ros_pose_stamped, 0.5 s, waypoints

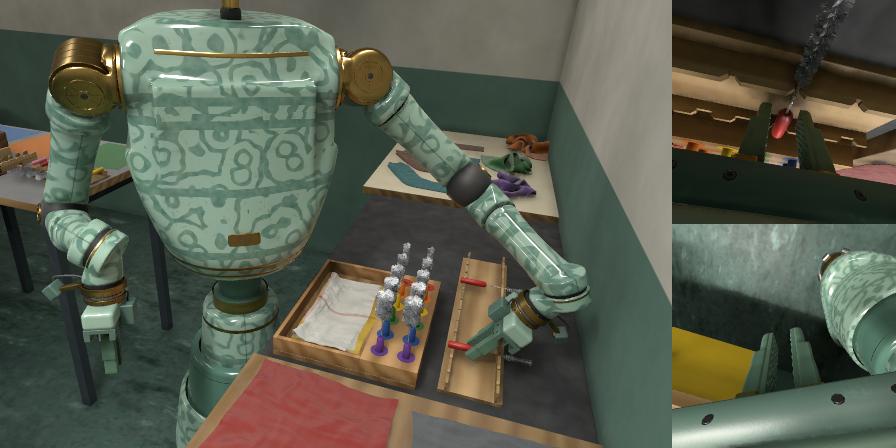R 247 -237 46, 13 -1 -99, -99 9 -13, 15. L 330 411 30, -33 -49 -81, 83 -56 0, 26. Base. Camera 987 -77 646, -86 26 -43, 27 96 5
right_pose: {position: {x: 0.2470, y: -0.2374, z: 0.0461}, orientation: {x: -0.674, y: 0.736, z: -0.050, w: 0.044}}
right_gripper: {position: 0.0149}
left_pose: {position: {x: 0.3296, y: 0.4106, z: 0.0302}, orientation: {x: 0.839, y: 0.447, z: -0.275, w: 0.147}}
left_gripper: {position: 0.0258}
base: {forward: 0.0000, left: 0.0000, turn_left: 0.000}

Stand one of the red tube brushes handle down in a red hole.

right_pose: {position: {x: 0.2468, y: -0.2370, z: 0.0463}, orientation: {x: -0.674, y: 0.736, z: -0.050, w: 0.044}}
left_pose: {position: {x: 0.3303, y: 0.4105, z: 0.0282}, orientation: {x: 0.839, y: 0.447, z: -0.273, w: 0.146}}
left_gripper: {position: 0.0208}
base: {forward: 0.0000, left: 0.0000, turn_left: -0.001}
